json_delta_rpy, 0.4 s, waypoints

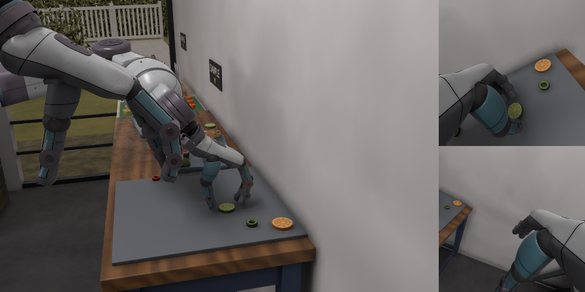R 582 -329 312, 1 0 -100, 100 0 1, 119, tips 21 -14 152, 30 130 154, 6 130 155. L 762 109 41, 0 1 -100, -95 -32 0, 52, tips 21 -22 153, 34 -94 155, 9 -94 155. Camera 679 -805 496, 7 94 -33, 100 -9 -3

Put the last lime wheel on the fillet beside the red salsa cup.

{"right": {"position": {"x": -0.1, "y": 0.2, "z": 0.1}, "thumb": {"thumb_x": -0.1, "thumb_y": 0.1, "thumb_z": 0.0}, "index": {"index_x": 0.0, "index_y": -0.1, "index_z": 0.0}, "middle": {"middle_x": 0.0, "middle_y": -0.1, "middle_z": 0.0}}, "left": {"position": {"x": 0.0, "y": 0.3, "z": 7.9}, "rotation": {"roll": -0.3, "pitch": 0.1, "yaw": -15.4}, "thumb": {"thumb_x": 0.2, "thumb_y": 0.1, "thumb_z": 0.0}, "index": {"index_x": 0.0, "index_y": -0.1, "index_z": 0.0}, "middle": {"middle_x": 0.0, "middle_y": 0.3, "middle_z": 0.0}}}
